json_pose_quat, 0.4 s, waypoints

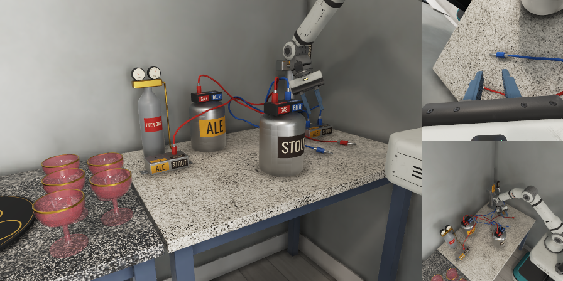R 572 27 149, -45 -8 -89, 55 76 -35, 32. Camera -240 733 375, 89 -34 -31, -37 -93 -4
{"arm": {"position": [0.572, 0.027, 0.149], "rotation": [0.202, -0.329, -0.915, 0.118], "gripper": 0.032}}

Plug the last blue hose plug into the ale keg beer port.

{"arm": {"position": [0.560, 0.032, 0.139], "rotation": [0.268, -0.114, -0.952, 0.094]}}
